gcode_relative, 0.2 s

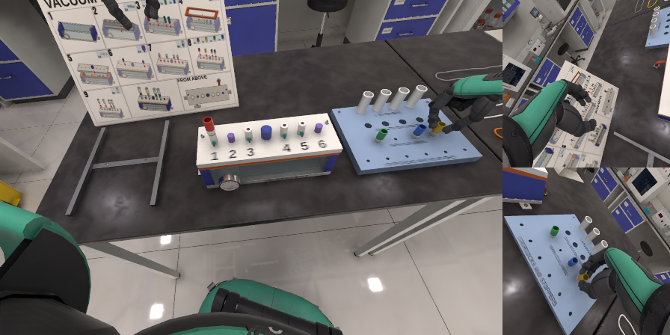R 599 -270 874, -1 -1 -100, 60 80 -1, 10, tips 15 35 124, 24 60 125, 6 60 125, -10 41 65, -21 39 58. L 507 351 1087, 0 0 -100, -94 34 0, 36, tips 15 -21 124, 24 -72 125, 7 -73 125, -10 -40 66, -22 -39 59. Base. Head 17 46. Camera 154 24 1230, 52 21 -83, 29 -96 -5

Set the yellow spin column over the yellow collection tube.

T1 G91 G1 X0.3 Y0.0 Z4.6 A0.0 B0.0 C0.0 S0.0
T1 M100 (thumb) -0.4 -1.5 0.5
T1 M100 (index) 0.6 1.2 1.0
T1 M100 (ring) 0.0 -0.1 -1.7
